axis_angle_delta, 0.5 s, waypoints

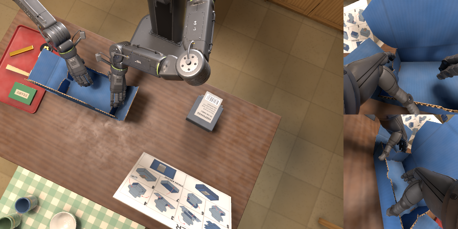R 475 -109 72, 0 0 -100, 70 72 0, 81, tips 13 -10 103, 18 89 104, 3 90 105, -10 90 102, -23 88 86. L 501 15 66, 23 -38 -90, -85 -52 0, 81, tips 16 32 88, 18 -110 90, 3 -110 91, -11 -111 88, -26 -105 71. Base. Camera 607 341 1047, -12 -5 -99, -41 91 1

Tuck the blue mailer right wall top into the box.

right position: -0.5 -0.9 3.3; rotation: 0.27 -0.26 0.93 1.3; gripper: 6.6; thumb: 0.0 1.0 0.2; index: 0.0 -1.1 0.1; middle: 0.0 -1.0 0.0; ring: 0.0 -1.1 0.0; little: 0.0 -0.9 0.4
left position: 0.0 -0.1 -1.6; rotation: 0.57 -0.76 -0.29 1.5; thumb: -0.5 -0.1 0.2; index: -0.7 1.9 1.0; middle: 0.0 -0.1 0.0; ring: 0.0 0.1 0.0; little: 0.0 -0.1 -0.1
base: 0.0 0.0 0.0
